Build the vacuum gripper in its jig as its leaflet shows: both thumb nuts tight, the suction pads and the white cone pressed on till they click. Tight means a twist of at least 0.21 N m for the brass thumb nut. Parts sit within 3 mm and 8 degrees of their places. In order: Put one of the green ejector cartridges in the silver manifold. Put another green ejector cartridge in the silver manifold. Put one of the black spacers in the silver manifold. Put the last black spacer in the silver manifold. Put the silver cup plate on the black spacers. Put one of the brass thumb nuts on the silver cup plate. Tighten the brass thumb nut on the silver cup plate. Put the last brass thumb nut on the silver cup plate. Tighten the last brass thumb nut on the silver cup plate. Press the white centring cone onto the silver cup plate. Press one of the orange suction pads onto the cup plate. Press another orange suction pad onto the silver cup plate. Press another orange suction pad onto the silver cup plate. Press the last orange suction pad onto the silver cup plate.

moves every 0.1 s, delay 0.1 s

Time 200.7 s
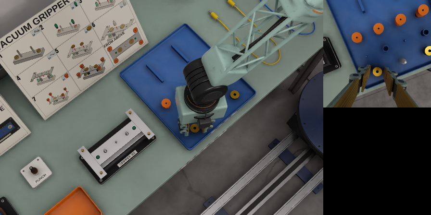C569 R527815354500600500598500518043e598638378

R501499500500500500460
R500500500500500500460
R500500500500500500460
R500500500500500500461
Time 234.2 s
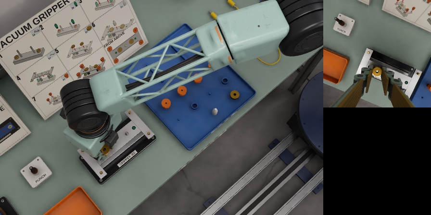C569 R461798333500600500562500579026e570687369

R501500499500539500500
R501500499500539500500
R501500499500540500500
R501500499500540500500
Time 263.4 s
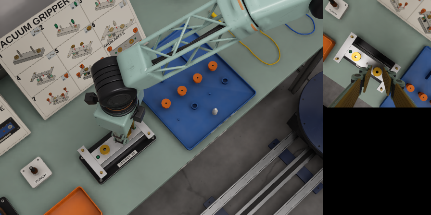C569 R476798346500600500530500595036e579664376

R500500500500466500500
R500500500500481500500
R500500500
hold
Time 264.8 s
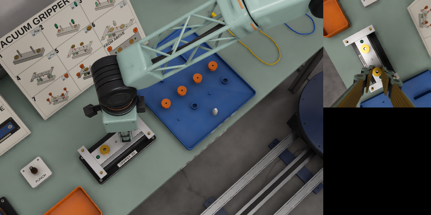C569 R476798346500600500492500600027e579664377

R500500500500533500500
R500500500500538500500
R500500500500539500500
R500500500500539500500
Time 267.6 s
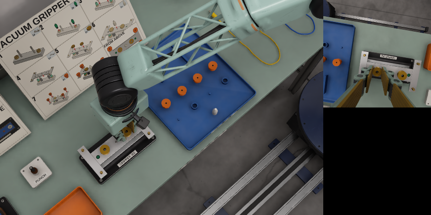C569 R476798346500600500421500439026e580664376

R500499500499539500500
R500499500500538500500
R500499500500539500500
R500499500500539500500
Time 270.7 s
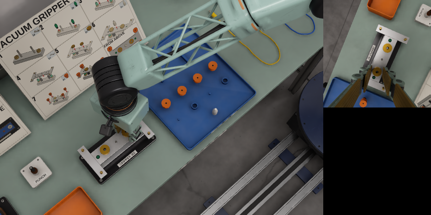C569 R476798346500600500413500549036e580664376

R500500500500461500500
R500500500500461500500
R500500500500461500500
R500500500500460500500
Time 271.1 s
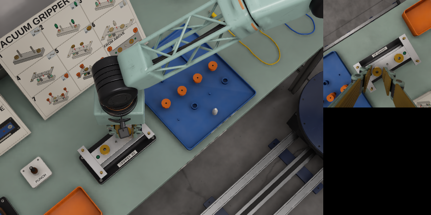C569 R476798346500600500400500491036e580664376

R500500500500460500500
R500500500500461500500
R500500500500461500500
R500500500500461500500
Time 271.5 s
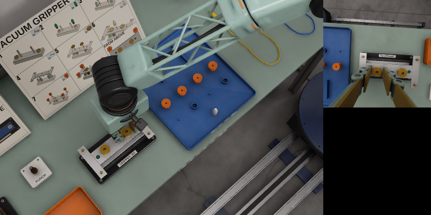C569 R476798346500600500424500435036e580664377

R500500500500461500500
R500500500500461500500
R500500500500461500500
R500500500500461500500
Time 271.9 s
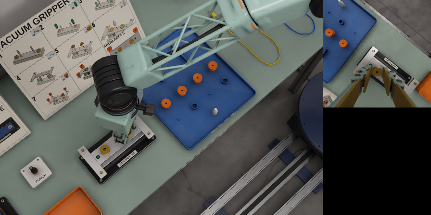C569 R476798346500600500475500403036e580664377

R500500500500461500500
R500500500500461500500
R500500500500461500500
R500500500500461500500
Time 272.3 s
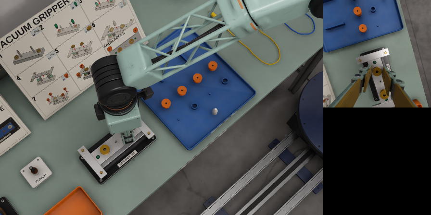C569 R476798346500600500535500406036e579664377

R500500500500461501500
R500500500500461501500
R500500500500461500500
R500500500500461500500
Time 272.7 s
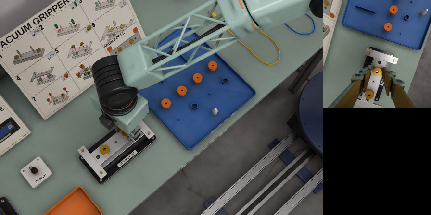C569 R476798346500600500582500443036e580664377

R500500500500461500500
R500500500500461500500
R500501500500460500500
R500500500500460500500
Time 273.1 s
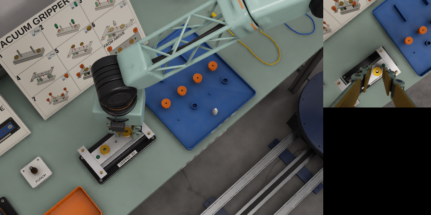C569 R476798346500600500600500500036e579664377

R500499500500461500500
R500500500500461500500
R500501500500461500500
R500500500500461500500
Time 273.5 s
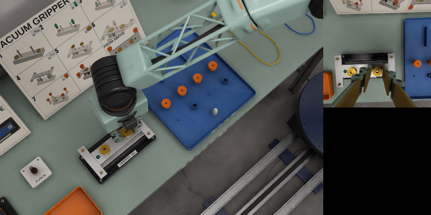C569 R476798346501600500582500558036e579664376

R500500500500461500500
R501500500500461501500
R500500500500461500500
R500500500500461500500
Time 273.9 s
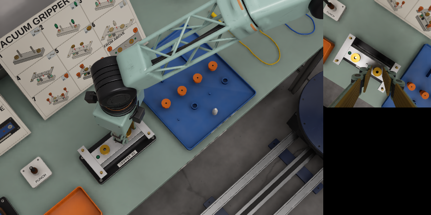C569 R476798346500600500534500594036e580664376

R499500500500469500500
R501500500500485500500
R500500500
R500500500499500500500
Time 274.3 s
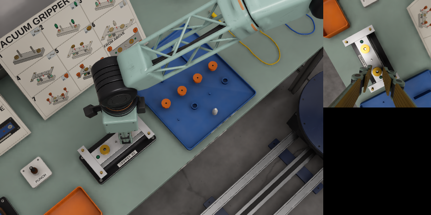C569 R477798346500600500491500600036e580664376

R500499500499500500479
hold
hold
hold
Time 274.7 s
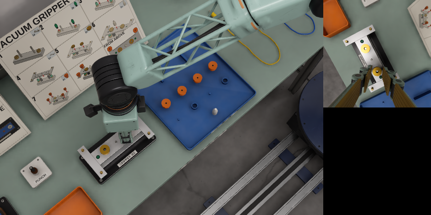C569 R477798346500600500490501600029e580664377

hold
hold
R500500500500508500500
R500500500500524500500
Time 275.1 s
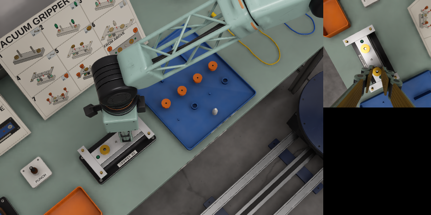C569 R477798346500600500492500600026e580664377

R500500500500535500500
R500500500501539500500
R500500500501539500500
R500500500500539500500
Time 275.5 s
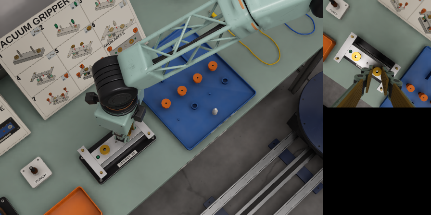C569 R477798346500600500544500590026e580664376

R500500500500539500500
R500500500500539499500
R500500500500539500500
R500500500500539500500
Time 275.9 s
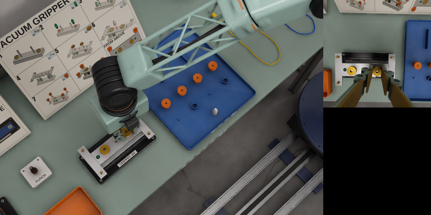C569 R477798346500600500587500549026e580664376

R500500500500538500500
R500500500500539500500
R500500500500539500500
R500500500500539500500
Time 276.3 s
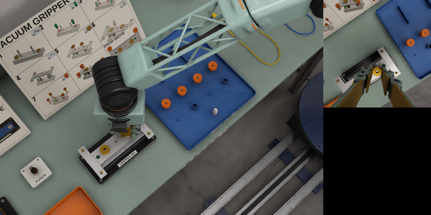C569 R477798346500600500600500491026e580664376

R500500500500539500500
R500500500500539500500
R500500500500539500500
R500500500500539500500
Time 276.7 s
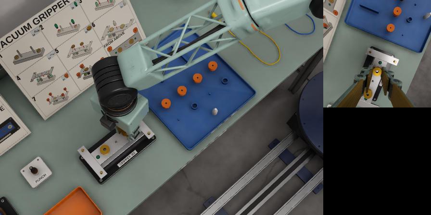C569 R476798346500600500577500436026e580664376

R500500500500539500500
R500500500500539500500
R500500500500539500500
R500500500500538500500
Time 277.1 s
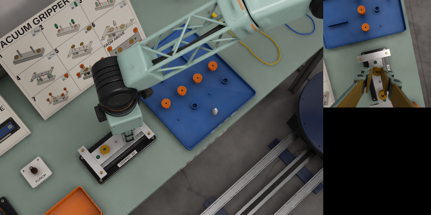C569 R476798346500600500526500404026e580664376

R500500500500538500500
R500500500500539500500
R500500500500539500500
R500500500500539500500
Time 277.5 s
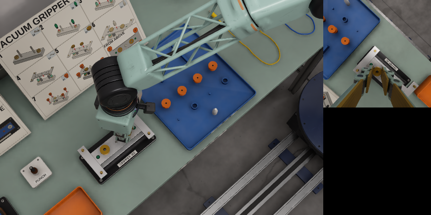C569 R476798346500600500467500405026e580664376

R500500500500539500500
R500500500500539500500
R500500500500539500500
R500500500500539500500
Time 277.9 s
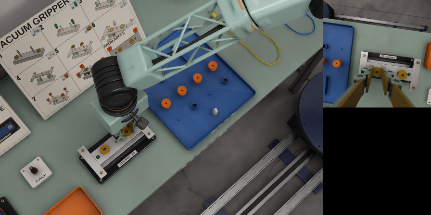C569 R476798346500600500419500441026e580664376

R500499500500539500500
R500499500500539500500
R500499500500539500500
R500499500500539500500
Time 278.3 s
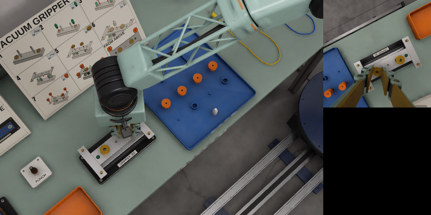C569 R476798346500600500400500497026e580664376

R500499500500539500500
R500499500500539500500
R500499500500539500500
R500499500500539500500
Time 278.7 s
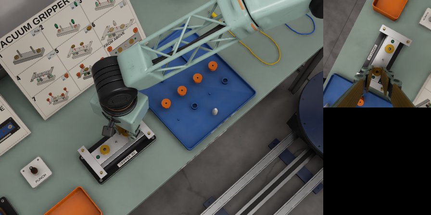C569 R477798346500600500416500555026e580664376

R500499500500539500500
R500499500500531500500
R500499500500515500500
hold
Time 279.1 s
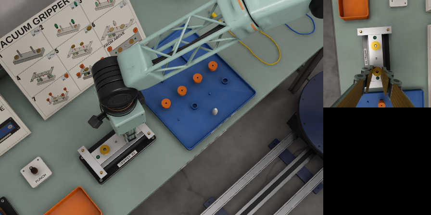C569 R477798346500600500453500588026e580664376

hold
R500499500500500500510
hold
hold
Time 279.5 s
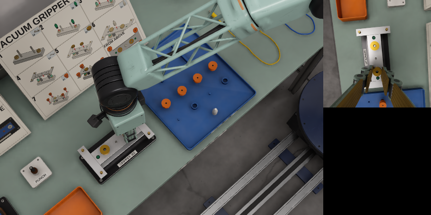C569 R477798346500600500454500589033e580664376

hold
R500501500500499500500
R500501500500493500500
R500501500500485500500
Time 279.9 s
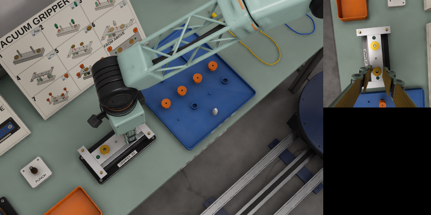C569 R476798346500600500452500588036e580664376

R500501500500474500500
R500500500500465500500
R500500500500461500500
R500500500500461500500
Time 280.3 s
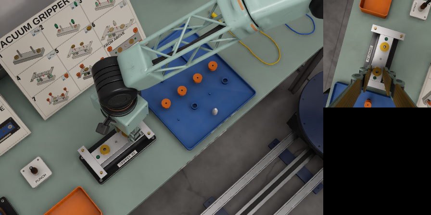C569 R476798346500600500420500559036e580664376

R500500500500461500500
R500500500500461500500
R500500500500461500500
R500500500500461500500
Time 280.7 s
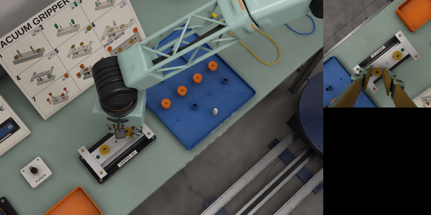C569 R476798346500600500400500503036e580664376

R500500500500461500500
R500500500500461500500
R500500500500460500500
R500500500500460500500
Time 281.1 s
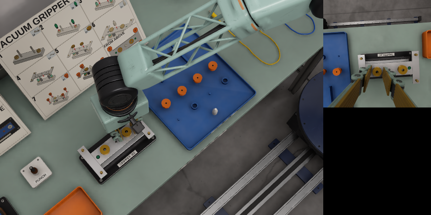C569 R476798346500600500417500445036e580664376

R500500500500461500500
R500500500500461500500
R500500500500461500500
R500500500500461500500
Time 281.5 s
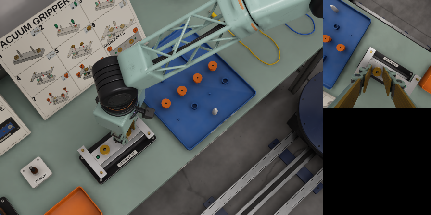C569 R477798346500600500464500407036e580664376

R500500500500461500500
R500500500500461500500
R500500500500461500500
R500500500500461500500
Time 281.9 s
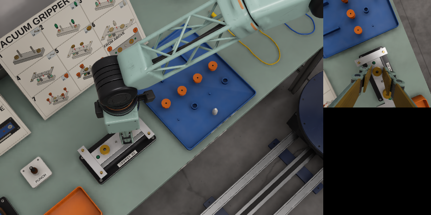C569 R477798346500600500523500403036e580664377

R500500500500461500500
R500500500500461500500
R500500500500461500500
R500500500500461500500
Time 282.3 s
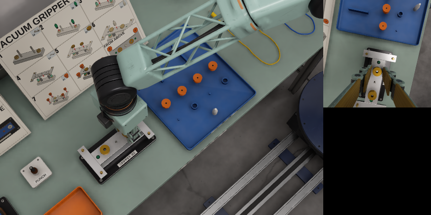C569 R476798346500600500575499433036e579664377

R500500500500461501500
R500501500500461501500
R500500500500460500500
R500500500500460500500
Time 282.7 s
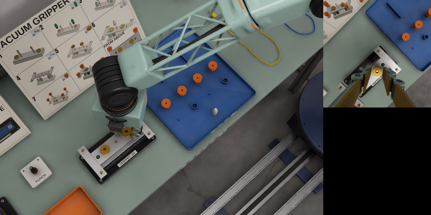C569 R477798346500600500599500488036e580664376

R500500500500461500500
R500499500500461500500
R500500500500461500500
R500500500500461500500
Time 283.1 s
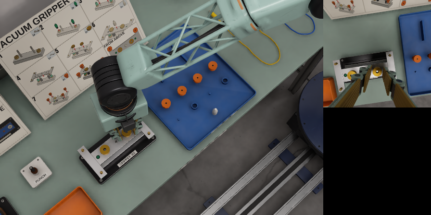C569 R476798346500600500588500547036e579664376

R500500500500461500500
R500500500500461500500
R500500500500461500500
R500500500500461500500
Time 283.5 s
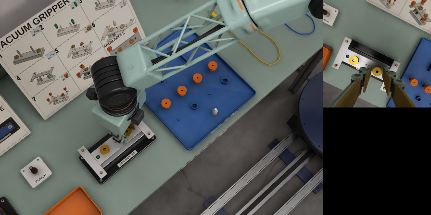C569 R476798346500600500545500589036e579664376

R500501500500461500500
R500500500500465500500
R500500500500480500500
R500500500500494500500
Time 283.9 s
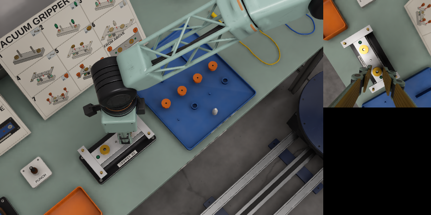C569 R476798346500600500492500600036e579664376

hold
R500500500499500500478
hold
hold
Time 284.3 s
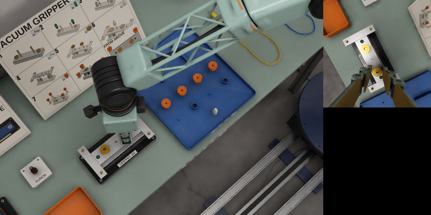C569 R476798346500600500490500600030e579664376

hold
R500500500500504500500
R500500500500519500500
R500500500500533500500
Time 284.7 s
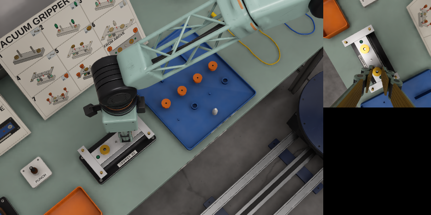C569 R476798346500600500496500600027e579664377

R500500500501538500500
R500500500500539500500
R500500500500539500500
R500500500500539500500
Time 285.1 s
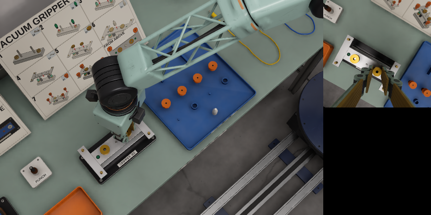C569 R477798346500600500553500585027e580664377

R500500500500539500500
R500500500500539500500
R500500500500539500500
R500500500500539500500
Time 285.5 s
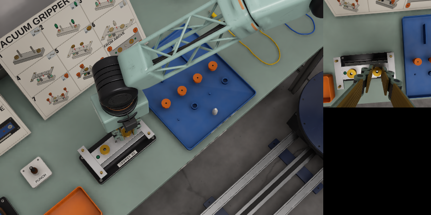C569 R477798346500600500592500540027e580664376

R500500500500539500500
R500500500500539499500
R500500500500539500500
R500500500500539500500
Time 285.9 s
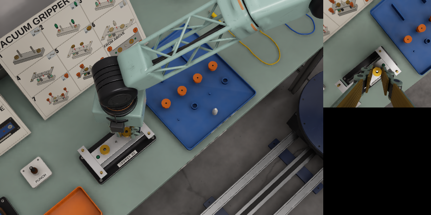C569 R476798346500600500598500481027e580664376

R500500500500539500500
R500500500500539500500
R500500500500539500500
R500500500500539500500
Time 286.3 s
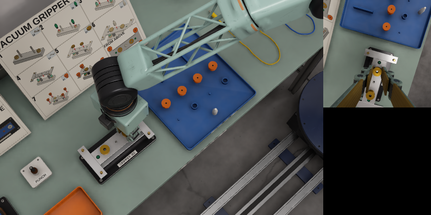C569 R477798346500600500570500428027e580664376

R500500500500539500500
R500500500500539500500
R500500500500539500500
R500500500500538500500
